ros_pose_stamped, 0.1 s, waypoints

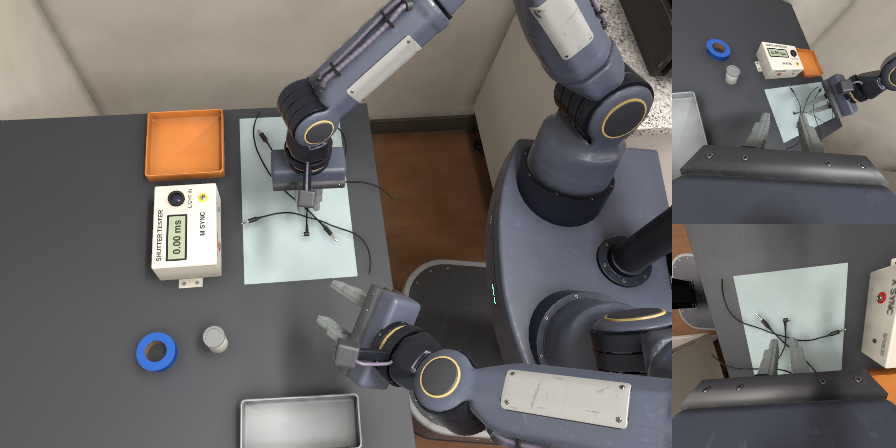R 501 -59 76, -2 11 -99, 99 15 0, 15. L 450 152 205, 56 -54 -63, -29 -84 46, 40. Camera 471 361 919, -2 -42 -91, -100 -7 5
right_pose: {position: {x: 0.5014, y: -0.0589, z: 0.0760}, orientation: {x: -0.652, y: -0.756, z: -0.036, w: 0.043}}
right_gripper: {position: 0.0153}
left_pose: {position: {x: 0.4495, y: 0.1525, z: 0.2050}, orientation: {x: 0.901, y: -0.059, z: 0.327, w: 0.279}}
left_gripper: {position: 0.0401}

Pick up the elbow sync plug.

right_pose: {position: {x: 0.5012, y: -0.0592, z: 0.0718}, orientation: {x: -0.653, y: -0.755, z: -0.037, w: 0.043}}
left_pose: {position: {x: 0.4662, y: 0.1276, z: 0.1670}, orientation: {x: 0.915, y: 0.087, z: 0.289, w: 0.269}}
